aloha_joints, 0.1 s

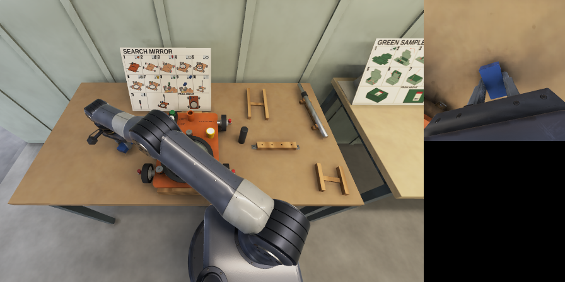R joints -56 78 26 0 75 76, 438 551 24, 0 0 -100, 35 94 0, 37. Torso joints 463. Base. Head 0 57. Camera 11 155 716, 54 0 -84, 0 -100 0
[-0.969, 1.364, 0.462, -0.001, 1.318, 1.327, 0.34, 0.463, 0.000, 0.000, 0.000, -0.001, 0.996]

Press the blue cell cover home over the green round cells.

[-0.950, 1.276, 0.503, -0.001, 1.366, 1.281, 0.20, 0.463, 0.000, 0.000, 0.000, -0.001, 0.995]
